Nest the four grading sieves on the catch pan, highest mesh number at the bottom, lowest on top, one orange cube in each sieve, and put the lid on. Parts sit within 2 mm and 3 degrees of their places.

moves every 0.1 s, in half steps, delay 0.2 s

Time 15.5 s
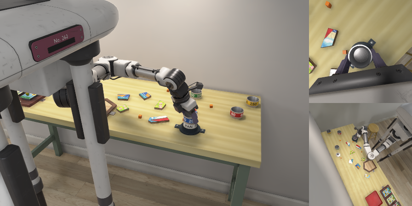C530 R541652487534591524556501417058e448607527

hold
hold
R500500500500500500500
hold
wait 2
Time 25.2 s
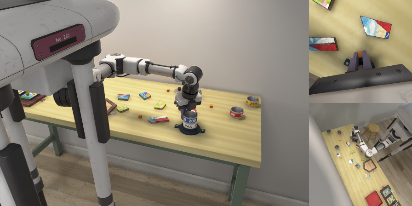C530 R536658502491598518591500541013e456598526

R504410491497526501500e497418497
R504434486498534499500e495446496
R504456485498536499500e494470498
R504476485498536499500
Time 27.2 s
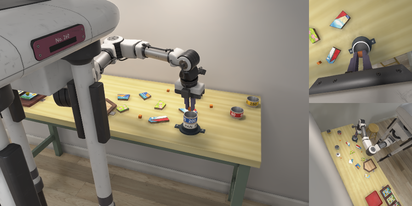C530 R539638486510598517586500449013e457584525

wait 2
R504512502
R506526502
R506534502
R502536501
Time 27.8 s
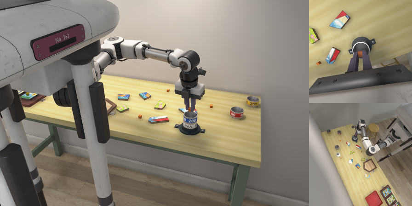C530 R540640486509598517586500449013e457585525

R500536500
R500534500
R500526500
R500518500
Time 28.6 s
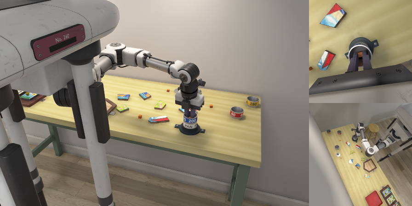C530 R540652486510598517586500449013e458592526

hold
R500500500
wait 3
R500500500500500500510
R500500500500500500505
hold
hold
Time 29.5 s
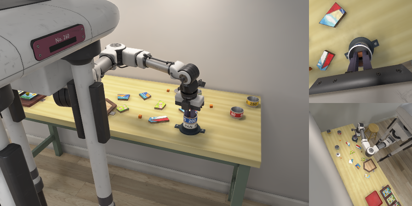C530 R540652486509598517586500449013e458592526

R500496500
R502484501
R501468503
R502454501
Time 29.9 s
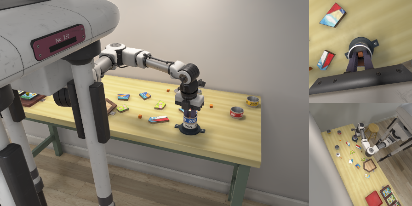C530 R540651486509598517586500449018e458591526

R504446502
R508446506
R515452511
R515466511e509478495
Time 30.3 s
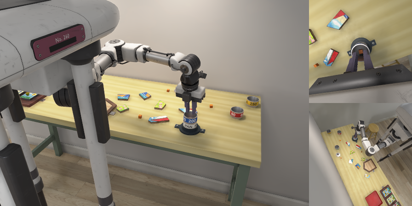C530 R541640487510598517586500449018e458587525

R512480507
hold
R503498499
hold
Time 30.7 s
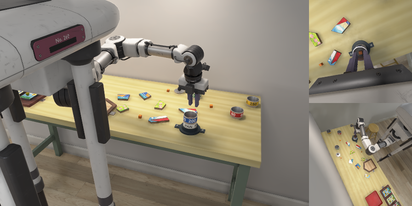C530 R543635489509598517586500449018e460584525

hold
B501498500
B507493500
B516484500
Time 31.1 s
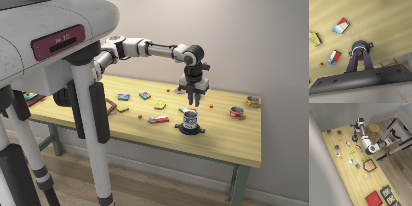C530 R544635488510598517586500449018e460584525

B525474500
B531468500
B533466500
B532468500
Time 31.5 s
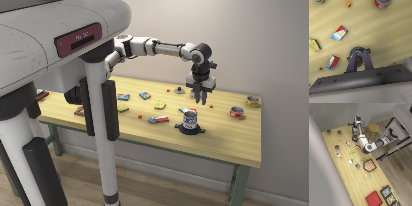C530 R556635494510598517586500449018e472584530

B527473500
B519480500
B510489500
hold
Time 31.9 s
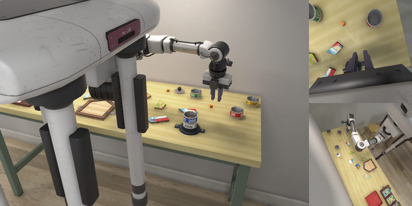C530 R571635501509598516586500449018e485584536

hold
hold
hold
hold
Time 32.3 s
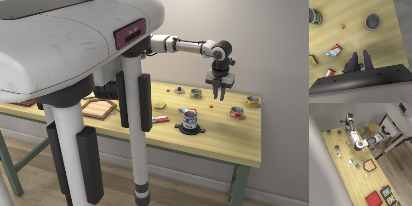C530 R572635501510598517586500449018e489584537

hold
R502500501500500500540
R513500510501504498540
R528500521502510496540
R545500532502516494540
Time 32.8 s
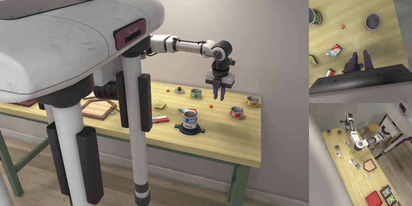C530 R573635502510598517586500448018e489584537

R559500540503522493540
R573500549504526491540e520504493
R580502556504528491532e525502491
R583502560507530490500
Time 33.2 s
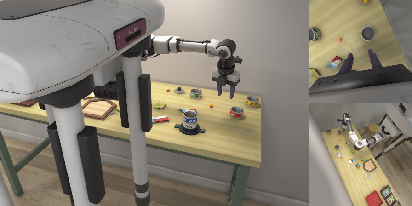C530 R583635509516597516578498438053e491585537

R585504560508530491500
R585506560509528493500
R583512560509526493500
R579526555507524494500e544516480
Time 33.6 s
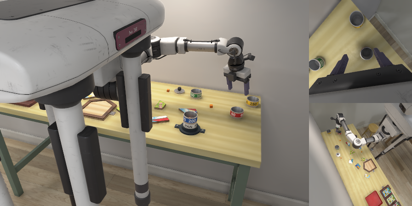C530 R601636522525595516563497422078e497587535

R572538550507520494500
R557546540506512496500
R542548529503506497500
R528538521
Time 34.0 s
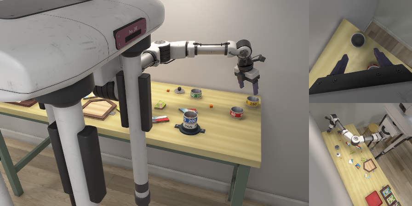C530 R618644534530594516549500413078e510592529

R516528513
R508514506
R502506501
hold
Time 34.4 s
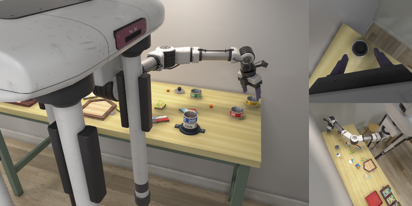C530 R622650537531594517548500412078e513596527

hold
hold
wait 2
R508506506
R517516512
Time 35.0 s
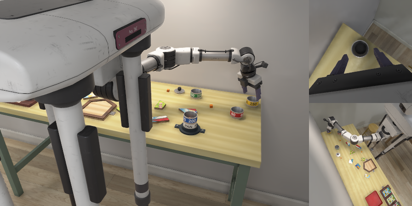C530 R622650537531593517548500412078e513596527

R519526511
R516530509
R508530506
R502530501
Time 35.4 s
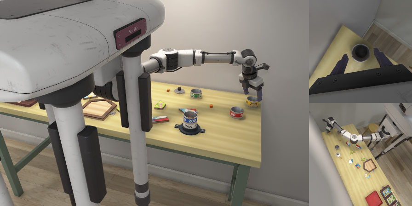C530 R625654539531594517548500412078e516598525

R500528500e503508499
R500524500
R500512500
R500504500
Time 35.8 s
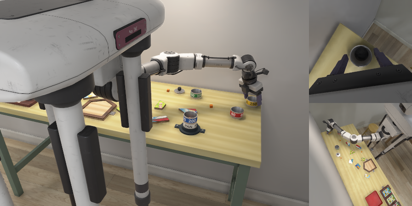C530 R626660539531594517548500412078e517601523

hold
hold
R500500500500500500470
hold
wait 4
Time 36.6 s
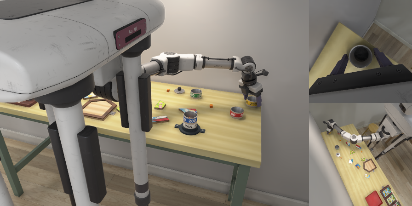C530 R626661539531593517548500412063e517601523

hold
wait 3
R500484500
R500466500
R498446499
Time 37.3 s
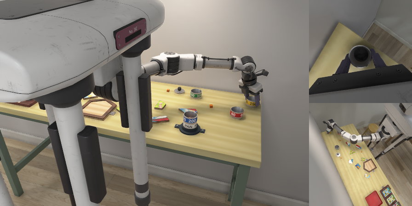C530 R626661539531594517548500412058e517601523

R491434496
R470430485e473458523
R447434475499500502500
R429444467
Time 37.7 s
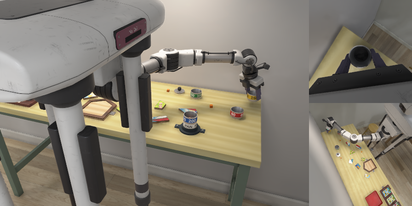C530 R625651539531593517548500412058e516597525

R421456462498500504500
R417466460
R418472458498500504500
R426476464e443484521
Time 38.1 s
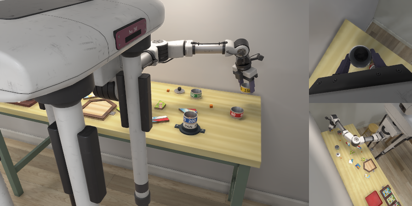C530 R609638531530594517548500412058e500589534

R438482471e454482515
R453488478497500503500e467488510
R468494484
R484498491
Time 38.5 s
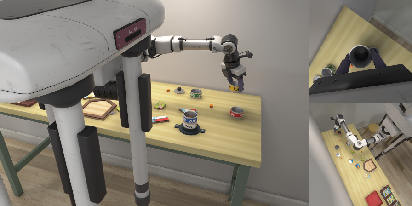C530 R595633525530594517548500412058e489586537

hold
hold
hold
B499501500
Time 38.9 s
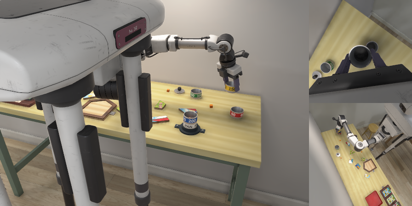C530 R592632523529595515548500412058e488586538

B492504500
B479510500
B465517500
B455522500
B451524500
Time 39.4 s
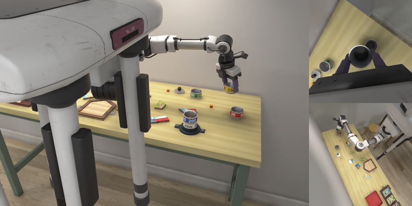C530 R588633519528595515548500412058e482586532

B453523500
B460519500
B472514500
B487506500
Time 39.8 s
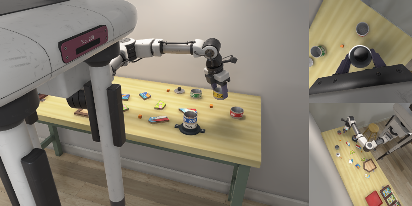C530 R571632503529594516548500412058e465586516

hold
R503504503
hold
hold
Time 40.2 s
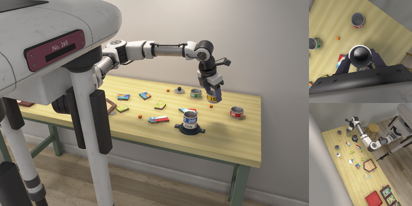C530 R567632499529594516548500412058e463586514

hold
hold
R483502493
R464504482
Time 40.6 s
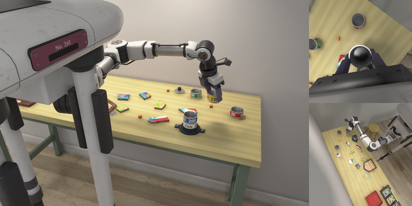C530 R567632499529595515548500412058e463586514

R444506474501500498500
R430508466
R415510459
R410512457500500500500e431502509
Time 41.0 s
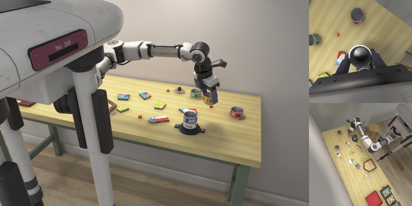C530 R558633495530594516548500412058e454587516

R417512460e437496506
R428510465500500500500
R446508473
R464504482
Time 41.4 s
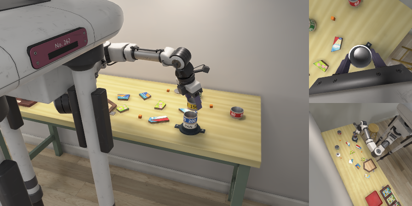C530 R542635487531594517548500412058e443587517

R482502490500500500500
hold
R500500500
hold
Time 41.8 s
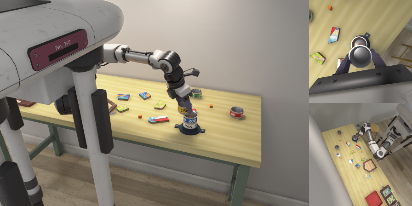C530 R534636483531594517548500412058e437587517

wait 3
R512504507
R524506515
R531512520
R531514520
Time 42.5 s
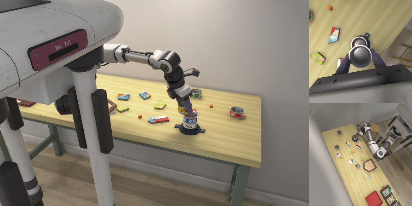C530 R535636483531594517548500412058e437588517

R520518513
R508520506
R502518501
R500514500
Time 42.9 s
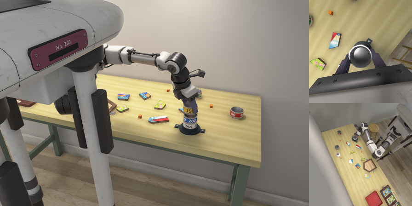C530 R541640487531594517548500412058e441590517

R499512497
R499510497
R500508500
hold
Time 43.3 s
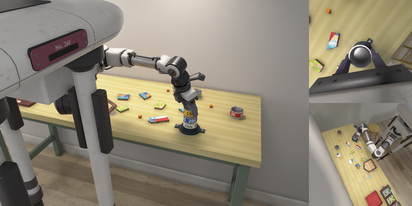C530 R541643487531594517548500412058e441591517

hold
hold
R500514500
R498526499
R498530499
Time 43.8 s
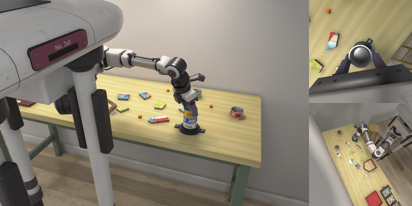C530 R541644487531593517548500412058e441592517

R498536499
hold
hold
hold
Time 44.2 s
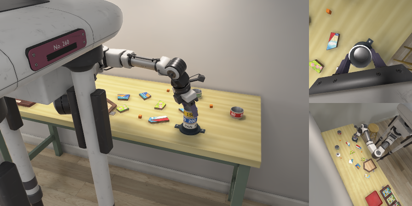C530 R541644487532593518548501412058e441592518

R498522499
R498508499
R498506499
hold
hold
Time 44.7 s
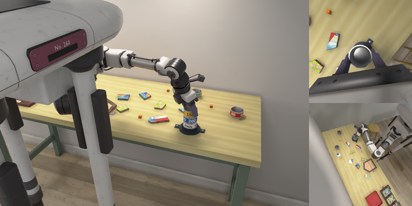C530 R541644487532593518548501412058e441592518

R500500500500500500500
hold
hold
hold
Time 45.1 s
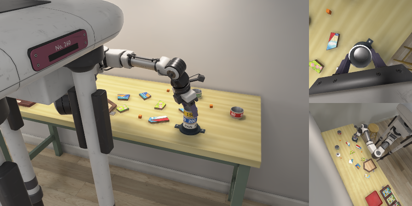C530 R541644487532593518548501412058e441592517

R500500500500500500514
hold
hold
hold
hold
